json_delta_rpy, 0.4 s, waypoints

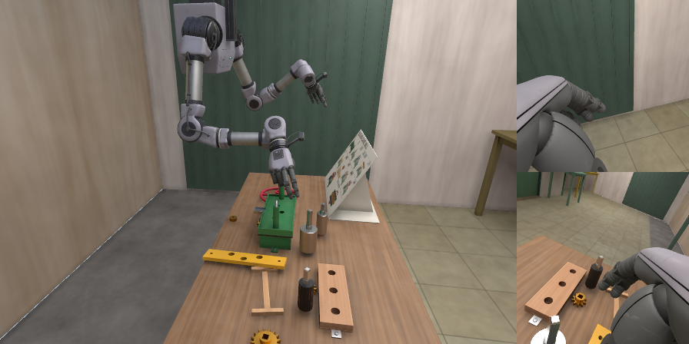R 409 -483 1020, 31 -14 -94, 2 -99 15, 87, tips 15 -4 124, 25 97 126, 5 98 125, -11 40 66, -27 37 60. L 525 367 1171, 49 11 -86, 6 -99 -9, 96, tips 15 12 123, 26 -105 124, 5 -106 125, -16 -106 122, -40 -102 103. Base. Camera 442 -1392 1429, -15 92 -36, 99 16 0

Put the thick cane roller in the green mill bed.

{"right": {"position": {"x": 8.5, "y": -2.7, "z": -28.0}, "rotation": {"roll": -1.0, "pitch": -4.3, "yaw": -4.3}, "grip": 0.70, "thumb": {"thumb_x": 0.1, "thumb_y": 11.3, "thumb_z": -0.1}, "index": {"index_x": -0.3, "index_y": -7.3, "index_z": -0.1}, "middle": {"middle_x": 0.0, "middle_y": -9.8, "middle_z": 0.0}, "ring": {"ring_x": 0.2, "ring_y": 0.3, "ring_z": -0.2}, "little": {"little_x": 0.3, "little_y": 0.1, "little_z": -0.1}}, "left": {"position": {"x": 0.9, "y": 0.5, "z": -0.7}}, "base": {"forward": -0.1, "left": -0.4, "turn_left": 0.0}}
